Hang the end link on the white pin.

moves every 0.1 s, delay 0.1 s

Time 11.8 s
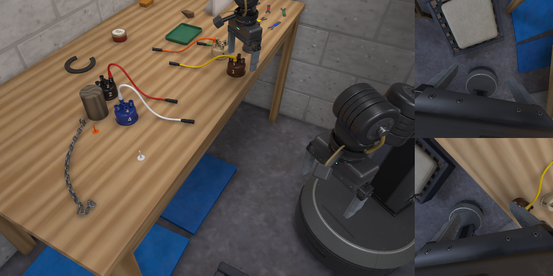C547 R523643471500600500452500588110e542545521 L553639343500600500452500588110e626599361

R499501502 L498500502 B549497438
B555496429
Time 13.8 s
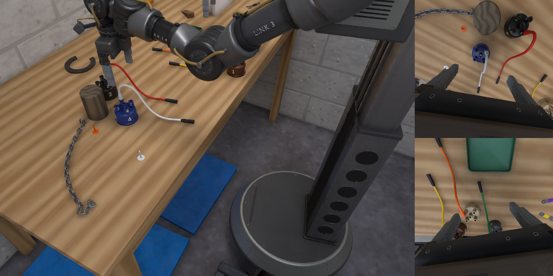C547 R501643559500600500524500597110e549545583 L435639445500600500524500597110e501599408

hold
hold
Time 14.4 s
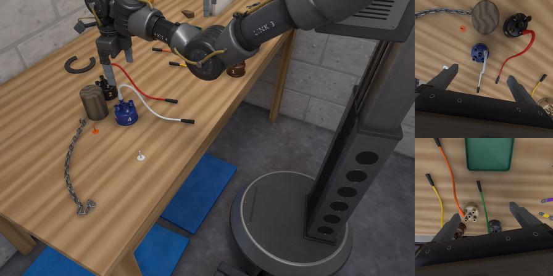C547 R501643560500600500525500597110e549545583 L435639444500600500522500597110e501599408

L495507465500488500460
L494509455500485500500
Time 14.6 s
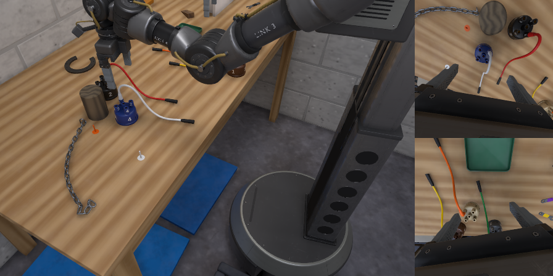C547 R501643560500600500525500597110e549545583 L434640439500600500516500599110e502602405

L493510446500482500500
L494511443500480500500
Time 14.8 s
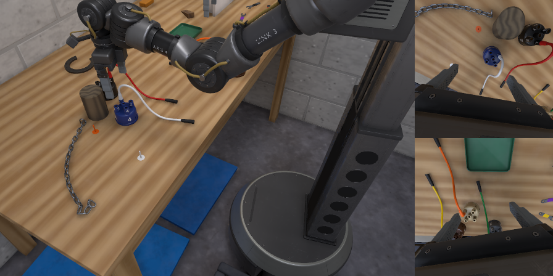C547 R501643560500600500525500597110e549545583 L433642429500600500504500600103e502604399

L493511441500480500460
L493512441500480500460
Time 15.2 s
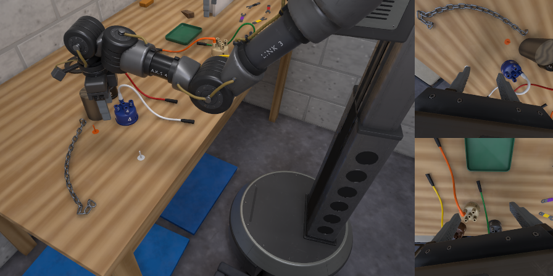C547 R501643560500600500525500597110e549545583 L430648403500600500473500596044e503609387

L493511441500480500500
L493511441500479500500
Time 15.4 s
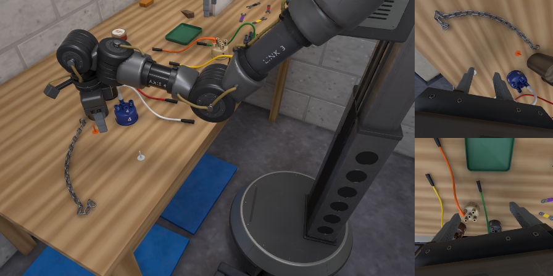C547 R501643560500600500525500597110e549545583 L428649394500600500463500593044e503609382

L493512441500479500500
L493513442499480500500
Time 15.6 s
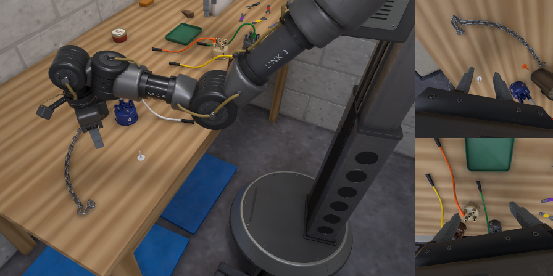C547 R501643560500600500525500597110e549545583 L427652382500600501450500587044e503609377

L494521446499480500500
L494529453499480501500
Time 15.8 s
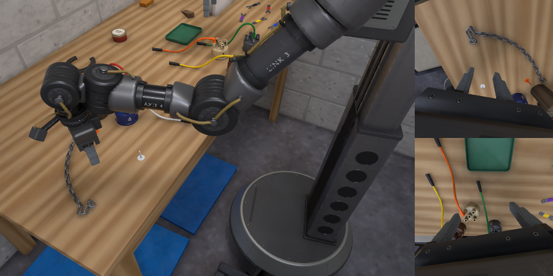C547 R501643560500600500525500597110e549545583 L425657369500600500436500577044e502609372

L496538465500481501500
L497540478500484501500
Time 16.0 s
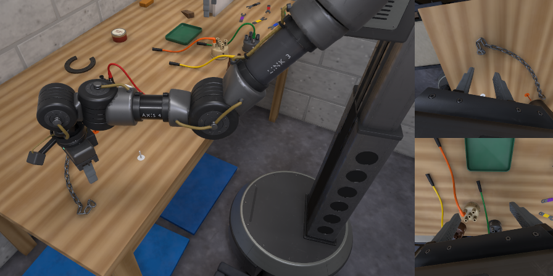C547 R501643559500600500525500597110e549545583 L425665362500600501427500568044e502608371

L499533490500488500500
L499524496499492500500
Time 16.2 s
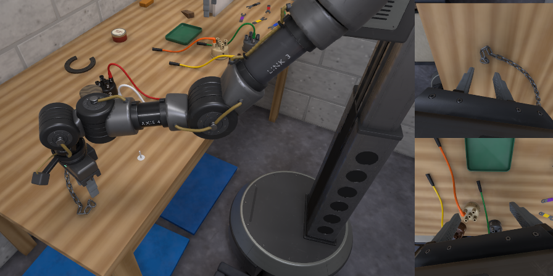C547 R501643560500600500525500597110e549545583 L425670360500600501422500563044e500607371

L500512500
L500505501
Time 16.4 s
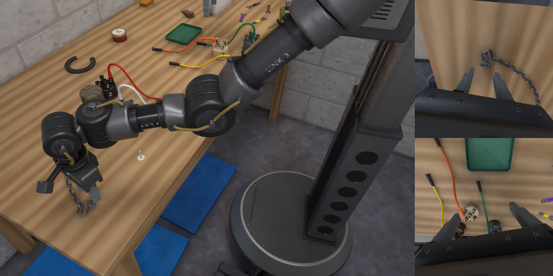C547 R501643560500600500525500597110e549545583 L424673360500600500420500560044e500606371

hold
hold
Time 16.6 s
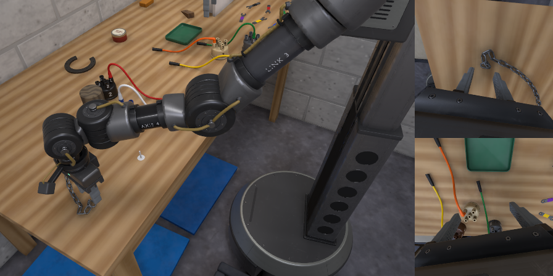C547 R501643560500600500525500597110e549545583 L425673360500600500420500560044e500607371

hold
L499506499500499500497
L498513499
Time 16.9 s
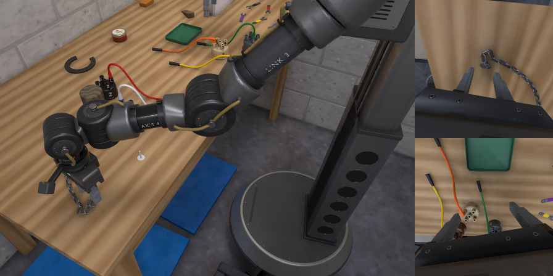C547 R501643560500600500525500597110e549545583 L424673360500600500420500561044e500606371

L498518499
L499518499
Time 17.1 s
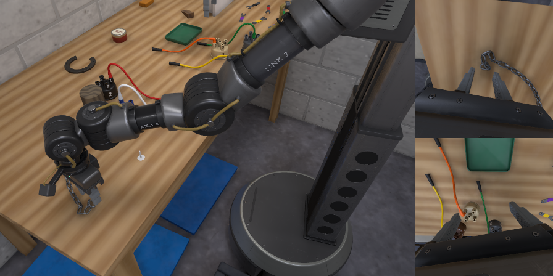C547 R501643560500600500525500597110e549545583 L424676360500600500420500560041e498605372

L500515499
L500510500
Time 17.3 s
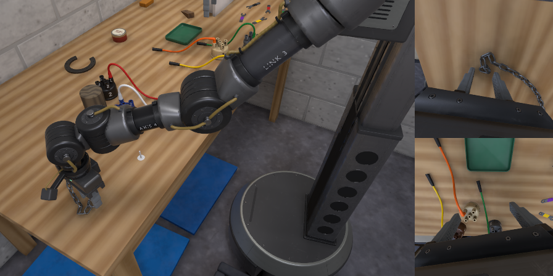C547 R501643560500600500525500597110e549545583 L424681360500600500420500560041e497604372

L500505500
L500502500
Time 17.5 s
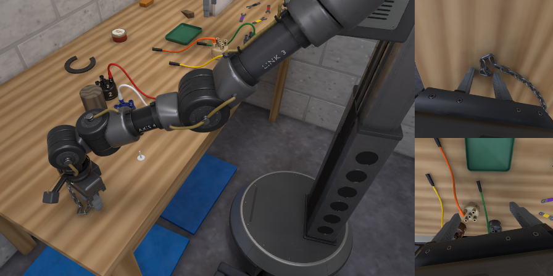C547 R501643560500600500525500597110e549545583 L424682360500600500420500560041e496603372

hold
L500500500500500500467
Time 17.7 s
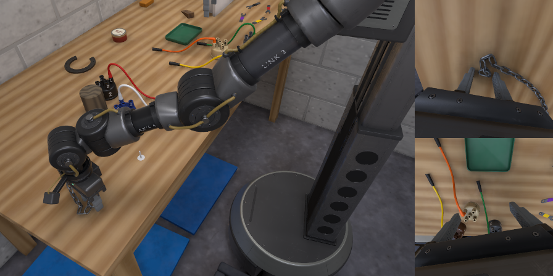C547 R501643560500600500525500597110e549545583 L424682360500600500420500560041e496603372

hold
hold
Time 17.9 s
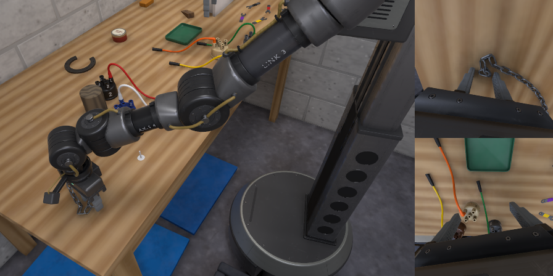C547 R501643560500600500525500597110e549545583 L424682360500600500420500560029e496603372

L501501500
hold
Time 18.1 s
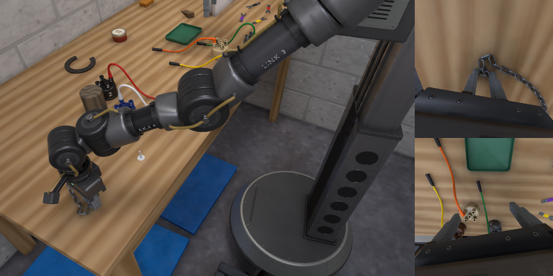C547 R501643560500600500525500597110e549545583 L424682360500600500420500560025e496603372

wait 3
L502494502
L503486505
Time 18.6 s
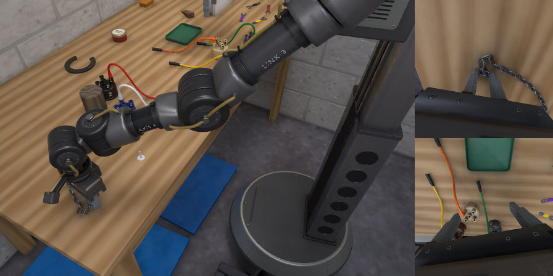C547 R501643560500600500525500597110e549545583 L424681360500600500420500560025e497604372

L507478511
L511475519
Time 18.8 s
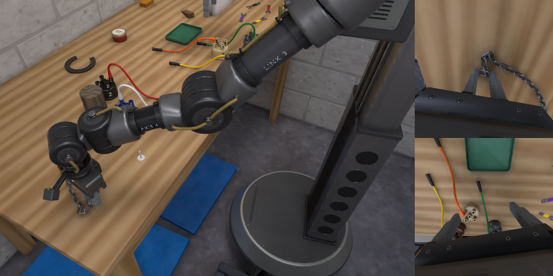C547 R501643560500600500525500597110e549545583 L425677362500600500420500560025e500607373

L517481529
L520489535
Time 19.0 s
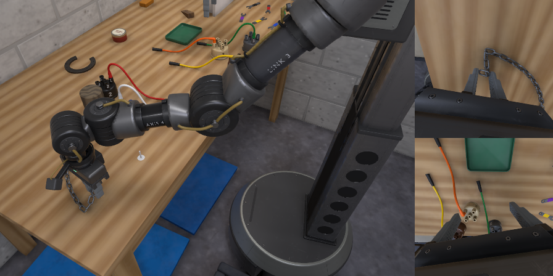C547 R501643560500600500525500597110e549545583 L429672369500600500420500560025e504610374

L523496539
L523499540
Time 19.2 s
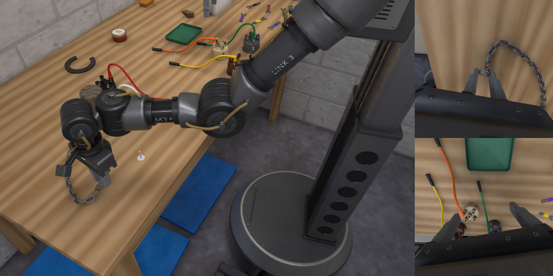C547 R501643560500600500525500597110e549545583 L432672375500600500420500560025e509614377

L524501539
L525502537
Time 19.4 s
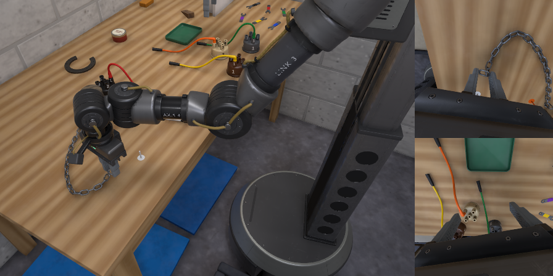C547 R501643560500600500525500597110e549545583 L438672384500600500420500560025e513616379

L524502533
L521502529
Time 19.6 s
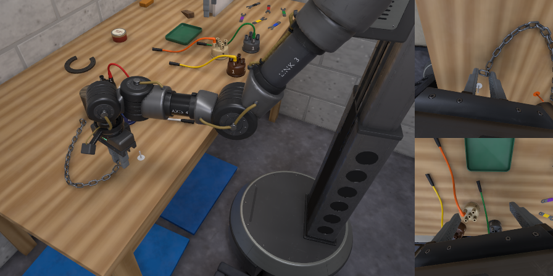C547 R501643560500600500525500597110e549545583 L443672391500600500420500560025e517619380

L516502522
L511502514
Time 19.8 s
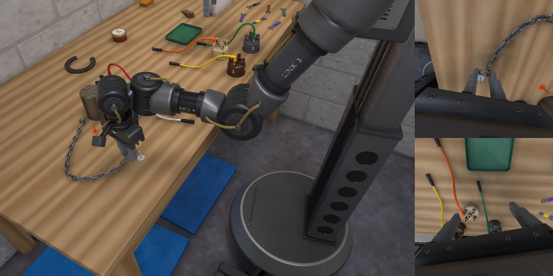C547 R501643560500600500525500597110e549545583 L445673394500600500420500560025e520620381

L506501508
hold
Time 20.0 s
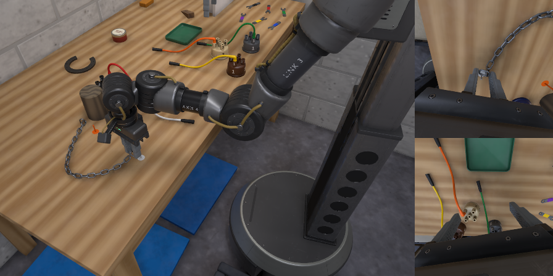C547 R501643560500600500525500597110e549545583 L447673396500600500420500560025e521620381

hold
hold
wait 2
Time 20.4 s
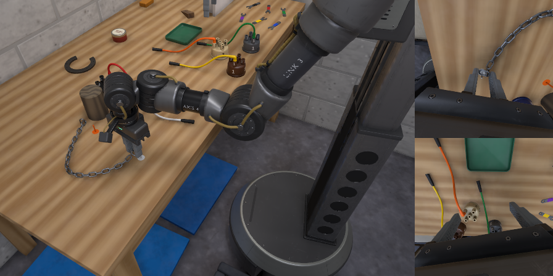C547 R501643560500600500525500597110e549545583 L447673396500600500420500560025e521620381

hold
L503500504
L506500509
L507501511500502500500
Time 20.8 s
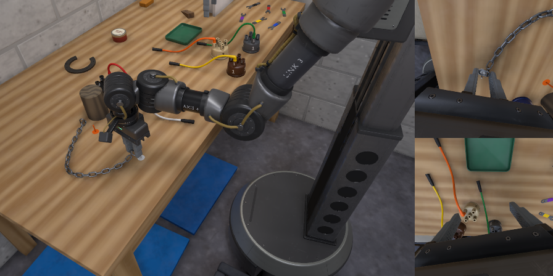C547 R501643560500600500525500597110e549545583 L448673398500600500420500560025e521621382

L506502509500503500500
L504505505500506500500
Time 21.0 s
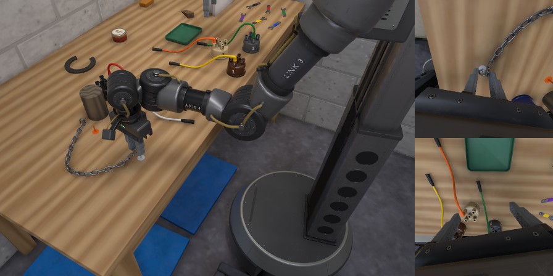C547 R501643560500600500525500597110e549545583 L449673399500600500421500561025e522621382

L502507503500509500500
L501509501500511500500
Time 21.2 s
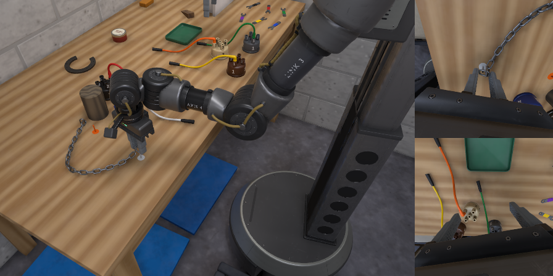C547 R501643560500600500525500597110e549545583 L449675400500600500425500566025e523621383

L501509500501511500500
L501509500500511500500
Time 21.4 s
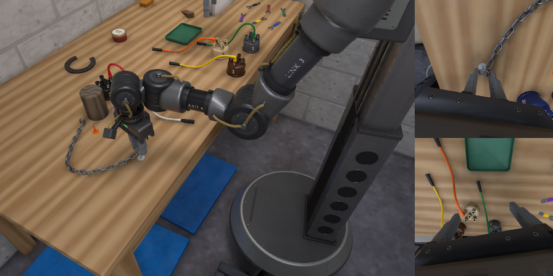C547 R501643560500600500525500597110e549545583 L449676401500600500429500570025e524622384

L501509500500511500500
L501509500500511501500
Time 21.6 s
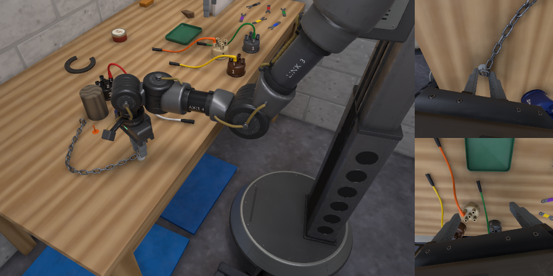C547 R501643560500600500525500597110e549545583 L450678401500600500436500577025e524622384

L501508500500509500500
L501506499500505500500
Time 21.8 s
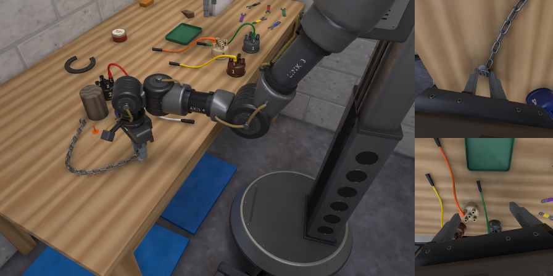C547 R501643560500600500525500597110e549545583 L450680401500600500441500581025e525622384

hold
L500504498
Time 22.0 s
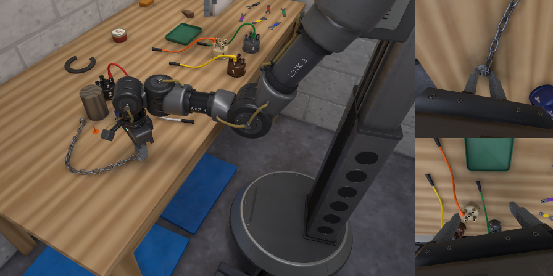C547 R501643560500600500525500597110e549545583 L450681401500600500443500582025e525622384

hold
hold
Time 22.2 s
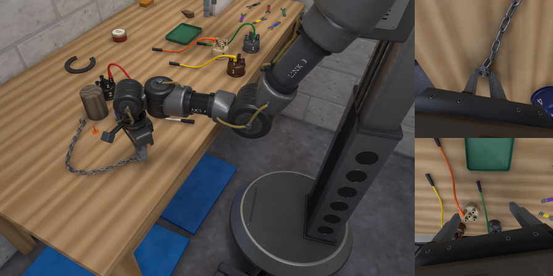C547 R501643559500600500525500597110e549545583 L450681400500600500442500582025e525622385

hold
hold
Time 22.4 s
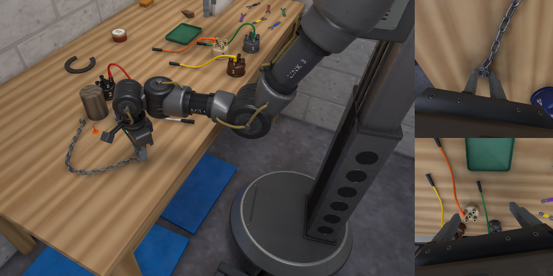C547 R501643560500600500525500597110e549545583 L450681401500600500442500582025e525622385

hold
hold
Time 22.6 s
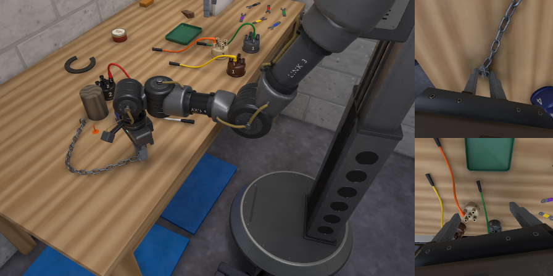C547 R501643560500600500525500597110e549545583 L450681401500600500442500582025e525622385

L500499500500500500519
L501499500
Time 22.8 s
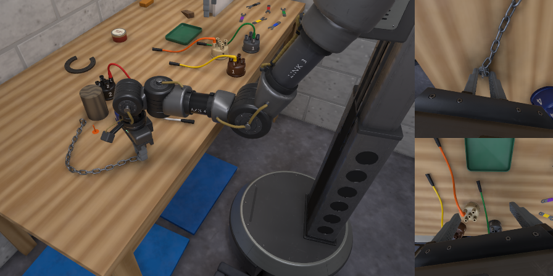C547 R501643560500600500525500597110e549545583 L450681401500600500442500582025e525622384

hold
hold
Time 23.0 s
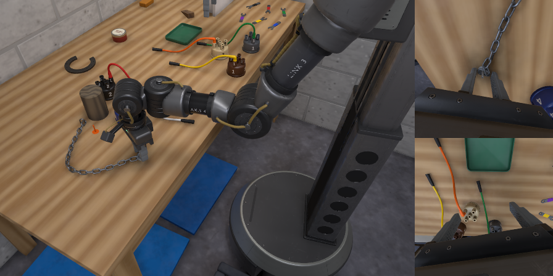C547 R501643560500600500525500597110e549545583 L450681401500600500442500582044e525622384

L500496500
L500489500
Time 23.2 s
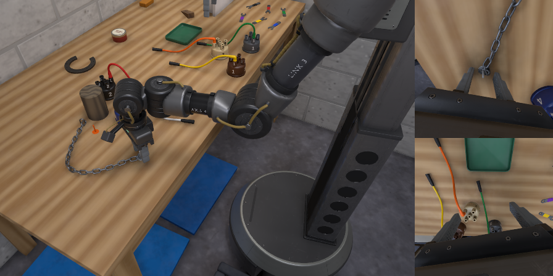C547 R501643560500600500525500597110e549545583 L450680401500600500442500582044e525622384

L500479500
L500469499
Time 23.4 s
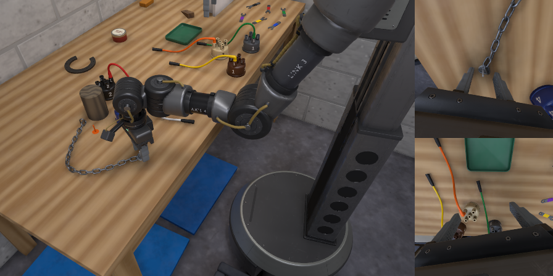C547 R501643560500600500525500597110e549545583 L450678401500600500442500582044e525622383

L500464499
L499464499
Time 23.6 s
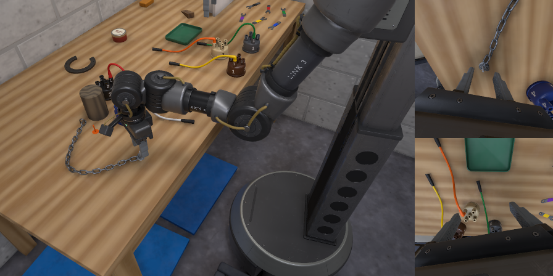C547 R501643560500600500525500597110e549545583 L450669400499600500442500582044e524622381

L500470500
L500477500
